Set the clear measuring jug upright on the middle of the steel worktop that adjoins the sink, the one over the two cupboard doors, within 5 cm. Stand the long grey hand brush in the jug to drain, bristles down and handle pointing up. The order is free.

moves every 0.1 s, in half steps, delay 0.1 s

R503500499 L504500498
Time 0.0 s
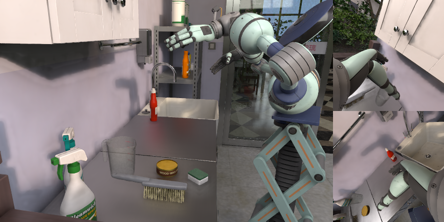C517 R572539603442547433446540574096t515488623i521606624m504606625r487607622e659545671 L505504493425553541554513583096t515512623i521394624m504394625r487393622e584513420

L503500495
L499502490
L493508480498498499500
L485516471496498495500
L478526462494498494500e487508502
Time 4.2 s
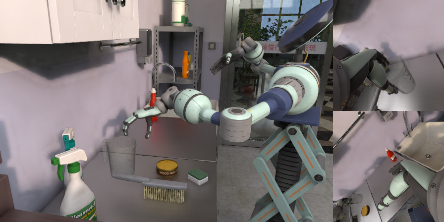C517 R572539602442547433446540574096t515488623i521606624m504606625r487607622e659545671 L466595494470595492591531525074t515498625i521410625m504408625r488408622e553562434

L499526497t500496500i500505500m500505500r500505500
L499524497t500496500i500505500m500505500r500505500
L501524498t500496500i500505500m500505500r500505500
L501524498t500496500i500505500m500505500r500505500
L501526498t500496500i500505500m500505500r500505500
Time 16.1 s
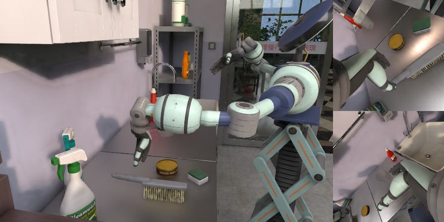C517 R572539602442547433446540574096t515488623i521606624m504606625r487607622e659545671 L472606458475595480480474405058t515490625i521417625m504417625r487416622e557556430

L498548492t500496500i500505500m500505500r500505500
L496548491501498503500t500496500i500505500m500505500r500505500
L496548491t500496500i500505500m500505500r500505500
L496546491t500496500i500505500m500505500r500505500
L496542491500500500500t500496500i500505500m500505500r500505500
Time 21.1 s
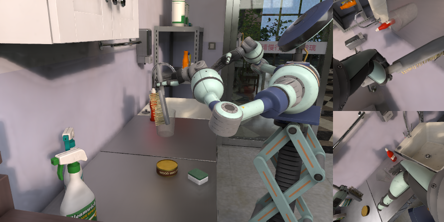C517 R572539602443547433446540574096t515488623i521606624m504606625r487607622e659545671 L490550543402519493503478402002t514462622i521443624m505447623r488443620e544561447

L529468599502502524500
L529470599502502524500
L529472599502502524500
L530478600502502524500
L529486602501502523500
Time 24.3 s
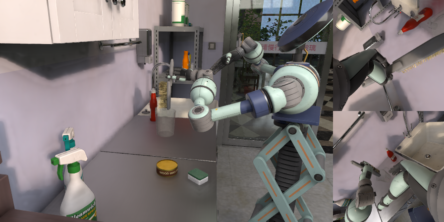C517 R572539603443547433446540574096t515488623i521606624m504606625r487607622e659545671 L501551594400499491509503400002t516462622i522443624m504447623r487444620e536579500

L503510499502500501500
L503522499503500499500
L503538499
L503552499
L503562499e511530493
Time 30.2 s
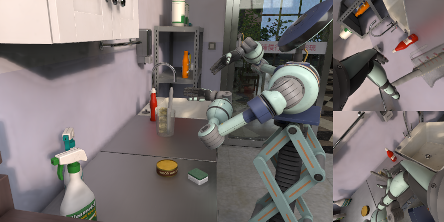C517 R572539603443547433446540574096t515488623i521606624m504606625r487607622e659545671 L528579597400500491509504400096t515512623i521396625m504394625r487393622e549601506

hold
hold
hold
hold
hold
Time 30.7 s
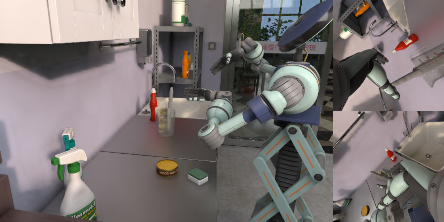C517 R572539603443547433446540574096t515488623i521606624m504606625r487607622e659545671 L528579597400500491509504400096t515512623i521396625m504394625r487393622e549601506

done
